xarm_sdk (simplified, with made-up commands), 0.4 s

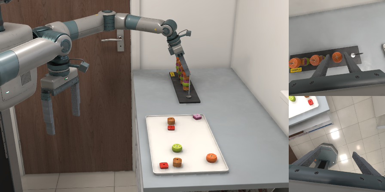R 486 -191 1075, 0 0 -100, 0 -100 0, 128. L 600 741 949, 36 19 -92, 46 -89 0, 57. Base. Camera 1161 -1058 1644, -37 83 -41, 91 41 0
right.set_servo_cartesian([485.8, -190.6, 1075.4, 179.9, 0.1, 0.0])
right.set_gripper_position(850)
left.set_servo_cartesian([600.4, 740.6, 948.7, -179.9, -23.7, 27.6])
left.set_gripper_position(375)
base.move(0.0, 0.0, 0.0)

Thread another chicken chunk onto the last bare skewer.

right.set_servo_cartesian([485.7, -190.4, 1075.4, 180.0, 0.1, 0.0])
left.set_servo_cartesian([589.4, 722.2, 969.1, -179.9, -23.7, 27.6])
